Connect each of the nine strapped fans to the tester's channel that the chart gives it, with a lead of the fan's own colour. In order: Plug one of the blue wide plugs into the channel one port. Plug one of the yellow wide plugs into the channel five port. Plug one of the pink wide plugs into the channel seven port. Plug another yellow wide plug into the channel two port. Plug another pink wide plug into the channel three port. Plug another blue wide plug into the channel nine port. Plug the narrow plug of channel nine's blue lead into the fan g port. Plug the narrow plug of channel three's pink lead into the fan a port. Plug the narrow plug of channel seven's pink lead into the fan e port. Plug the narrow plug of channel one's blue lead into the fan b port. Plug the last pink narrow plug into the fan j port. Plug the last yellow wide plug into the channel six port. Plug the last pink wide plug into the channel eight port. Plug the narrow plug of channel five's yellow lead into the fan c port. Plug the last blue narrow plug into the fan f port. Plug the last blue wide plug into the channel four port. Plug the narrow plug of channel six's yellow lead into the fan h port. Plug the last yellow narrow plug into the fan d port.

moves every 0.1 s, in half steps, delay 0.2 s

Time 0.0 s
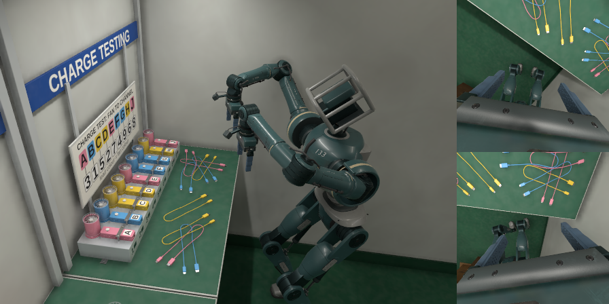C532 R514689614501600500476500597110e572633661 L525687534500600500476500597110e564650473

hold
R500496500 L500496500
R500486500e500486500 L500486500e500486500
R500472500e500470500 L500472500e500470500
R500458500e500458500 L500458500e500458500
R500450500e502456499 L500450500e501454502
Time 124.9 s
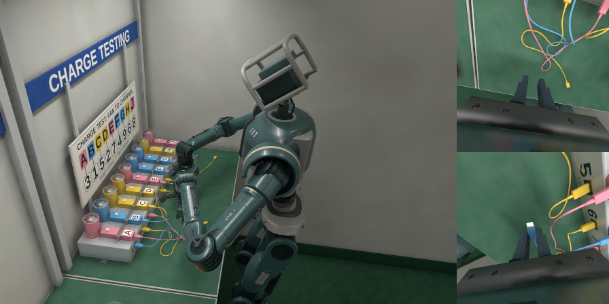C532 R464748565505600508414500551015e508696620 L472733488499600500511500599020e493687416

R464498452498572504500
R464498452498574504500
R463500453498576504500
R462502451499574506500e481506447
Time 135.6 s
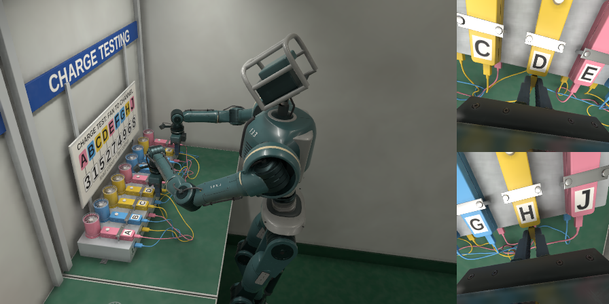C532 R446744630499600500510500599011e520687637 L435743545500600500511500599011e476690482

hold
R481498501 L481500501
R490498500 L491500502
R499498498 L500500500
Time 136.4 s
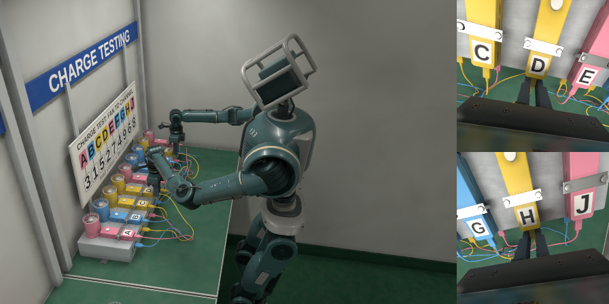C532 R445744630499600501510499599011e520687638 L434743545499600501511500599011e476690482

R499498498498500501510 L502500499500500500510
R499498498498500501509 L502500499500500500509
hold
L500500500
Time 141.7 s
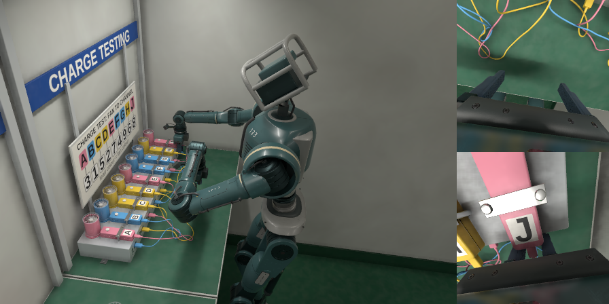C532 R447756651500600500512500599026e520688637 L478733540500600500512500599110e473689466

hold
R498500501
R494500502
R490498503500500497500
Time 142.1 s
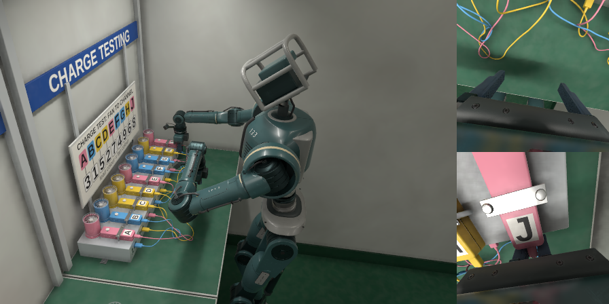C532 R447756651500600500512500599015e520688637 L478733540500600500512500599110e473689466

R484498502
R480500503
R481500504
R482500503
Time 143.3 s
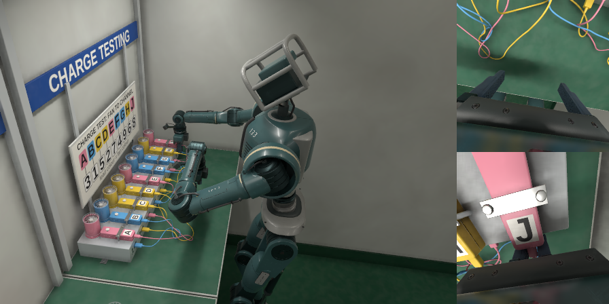C532 R447756651501600500511500599015e519688636 L478733540500600500512500599110e473689466

R498500501500500503509
hold
hold
hold
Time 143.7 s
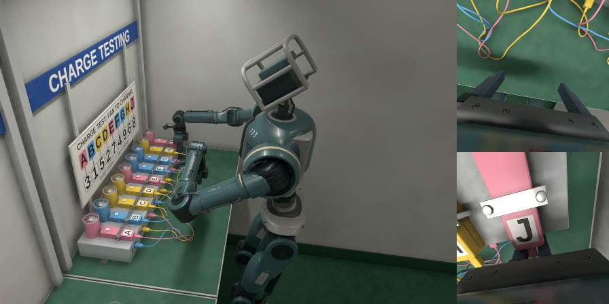C532 R447756651501600499511501599016e519688637 L478733540500600500512500599110e473689466

R500498500
R503498500e502494506
hold
hold
hold
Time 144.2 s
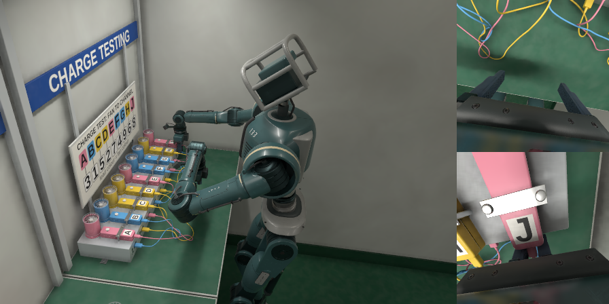C532 R447756651500600499511501599016e520687637 L478733540500600500512500599110e473689466

R503500500502500499510
R503500500502500499509
hold
hold
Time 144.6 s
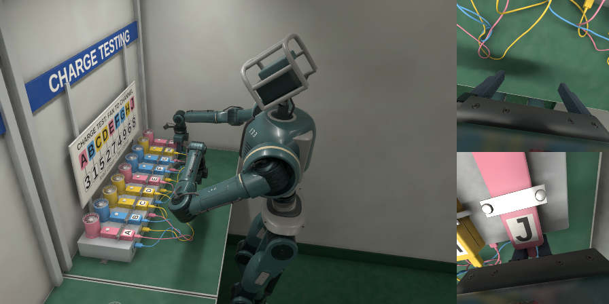C532 R448756651501600500511500599025e520687637 L478733540500600500512500599110e473689466

R500490500
R500474500
R500454500500500500503
R500436497
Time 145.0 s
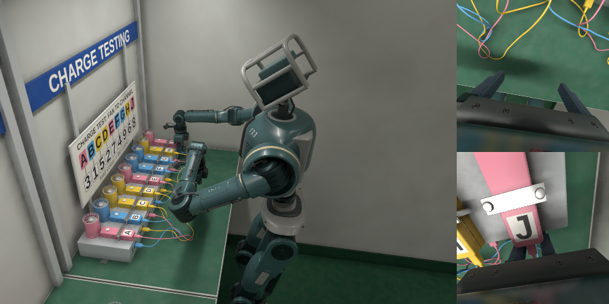C532 R448753651501600500511500599025e520687638 L478733540500600500512500599110e473689466

R508430497
R520432497
R549448496
R586468492
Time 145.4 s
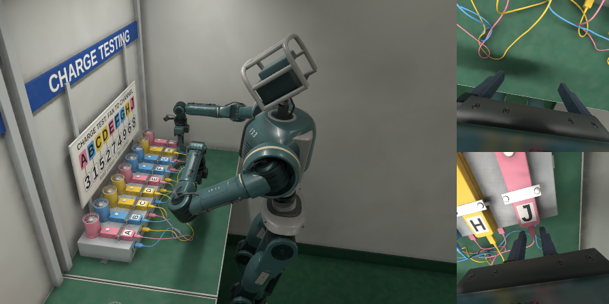C532 R450740651501600500511500599028e524683642 L478733540500600500512500599110e473689466

R612482487
R621484485e618436549
R618486485500500500500
R612486487
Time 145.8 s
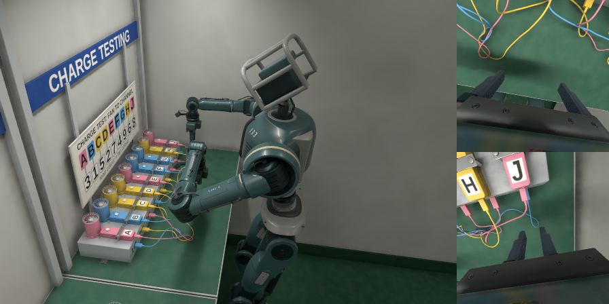C532 R471734649500600501511499599028e546674652 L478733540500600500512500599110e473689466

R592492490500500500540
R560504493497500500540
R529512496497500500540
R510508500500500500540
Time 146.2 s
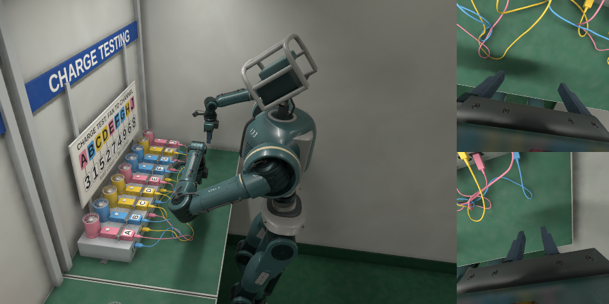C532 R490732646500600501511499599041e561655656 L478733540500600500512500599110e473689466

R503502500500500500540
R500500500499500498540
R500500500499500498540
R500500500500500500533
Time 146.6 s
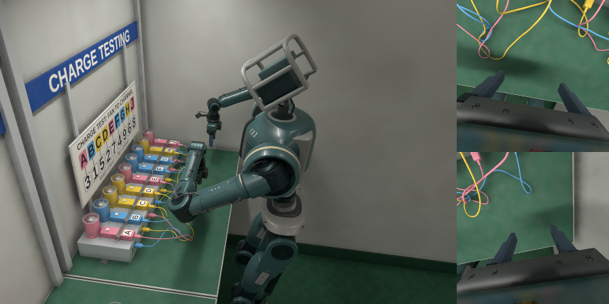C532 R491733646500600501511499599072e561653656 L478733540500600500512500599110e473689466

hold
hold
hold
hold
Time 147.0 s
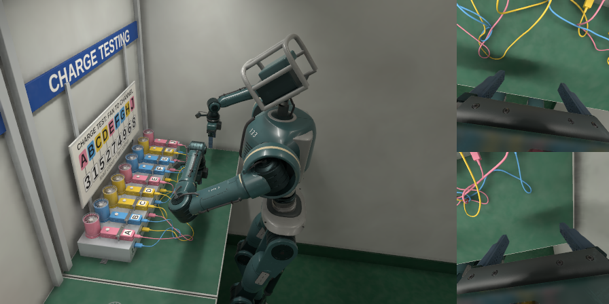C532 R491733646500600501511499599110e561653656 L478733540500600500512500599110e473689466

hold
hold
hold
hold
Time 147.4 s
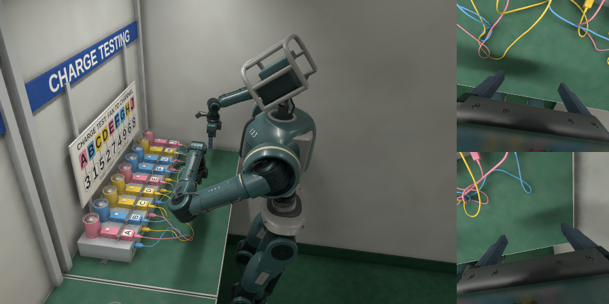C532 R491733646500600501511499599110e561653656 L478733540500600500512500599110e473689466

hold
hold
hold
hold
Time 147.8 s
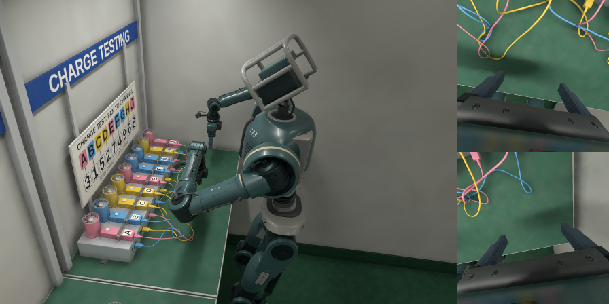C532 R491733646500600501511499599110e561653656 L478733540500600500512500599110e473689466

done
